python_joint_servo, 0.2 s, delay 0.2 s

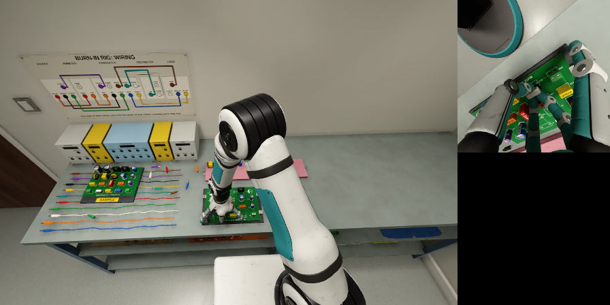R joints -29 42 123 0 14 29, 414 200 46, 0 0 -100, 100 0 0, 8, tips 0 -13 146, 89 -29 145, 7 10 146, -7 9 146, -90 -29 145. Torso joints 828. Base. Camera 20 185 921, 66 -3 -75, -4 -100 0
arm.servo_j([-0.511, 0.736, 2.151, 0.008, 0.252, 0.500])
arm.gripper.move(0.008)
arm.move_thumb(0.000, -0.013, 0.146)
arm.move_index(0.089, -0.029, 0.145)
arm.move_middle(0.007, 0.010, 0.146)
arm.move_ring(-0.007, 0.009, 0.146)
arm.move_little(-0.090, -0.029, 0.145)
torso.move(0.828)
base.move(0.000, 0.000, 0.000)

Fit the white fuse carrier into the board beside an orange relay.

arm.servo_j([-0.506, 0.735, 2.155, 0.009, 0.250, 0.495])
arm.gripper.move(0.000)
arm.move_thumb(0.000, -0.002, 0.140)
arm.move_middle(0.001, 0.002, 0.140)
arm.move_ring(-0.001, 0.001, 0.141)
arm.move_little(-0.089, -0.029, 0.145)
